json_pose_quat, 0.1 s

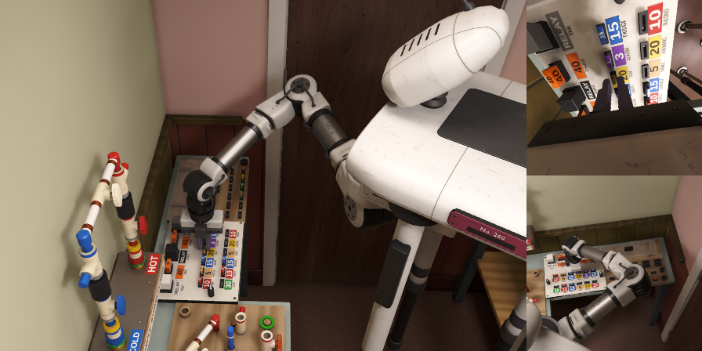R 644 133 40, 0 1 -100, -84 -55 0, 12. Base. Camera -33 845 1156, 42 -62 -66, -82 -57 1
{"arm": {"position": [0.644, 0.133, 0.040], "rotation": [0.003, -0.880, 0.476, 0.001], "gripper": 0.012}, "base": [0.000, 0.000, 0.000]}

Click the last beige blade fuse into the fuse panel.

{"arm": {"position": [0.646, 0.122, 0.062], "rotation": [0.003, -0.879, 0.476, 0.001], "gripper": 0.018}}
